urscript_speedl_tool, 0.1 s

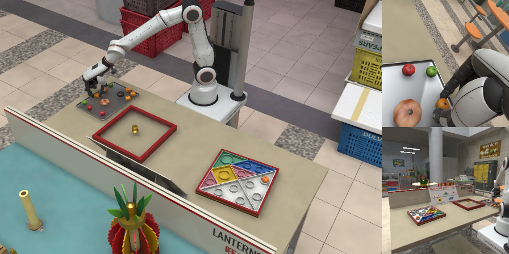R -473 1317 1756, 0 100 1, -100 0 -8, 9, tips 21 43 177, 22 86 178, 9 62 101, -14 57 90, -30 56 81. Base. Camera 1348, 2 66 75, 100 -2 0

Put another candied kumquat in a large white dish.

speedl(in_tool([0.000, 0.000, -0.021, 0.00, 0.00, 0.00]), a=5)
rq_move(255)
set_thumb([0.000, 0.000, 0.000])
set_index([0.000, 0.000, 0.000])
set_middle([0.001, -0.001, -0.009])
set_ring([0.001, -0.004, -0.016])
set_little([0.000, 0.000, 0.000])
set_base([0.000, 0.000, 0.00])
